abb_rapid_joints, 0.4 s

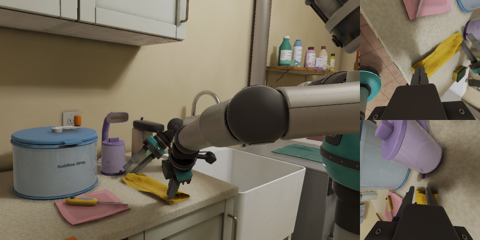R joints 61 51 -71 62 93 -32 49, 622 -314 34, 69 27 -67, -47 -54 -70, 30. L joints 86 14 -108 85 -96 37 -77, 457 -129 31, 20 -53 -83, 42 -72 56, 1. Torso joints 297. Camera 402 639 352, 5 -99 -13, -100 -6 4
T_ROB_R: MoveAbsJ [61.0,51.5,-71.0,62.4,92.8,-32.1,48.6], vmax, fine, tool0;
T_ROB_R: g_MoveTo 30.2;
T_ROB_L: MoveAbsJ [85.7,14.1,-107.7,85.5,-96.3,36.8,-76.7], vmax, fine, tool0;
T_ROB_L: g_MoveTo 1.4;
Set_torso [296.7];

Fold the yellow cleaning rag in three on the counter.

T_ROB_R: MoveAbsJ [62.3,50.8,-71.0,61.8,92.1,-33.3,49.5], vmax, fine, tool0;
T_ROB_R: g_MoveTo 31.5;
T_ROB_L: MoveAbsJ [85.5,14.0,-107.7,85.3,-96.3,36.7,-76.8], vmax, fine, tool0;
T_ROB_L: g_MoveTo 0.5;
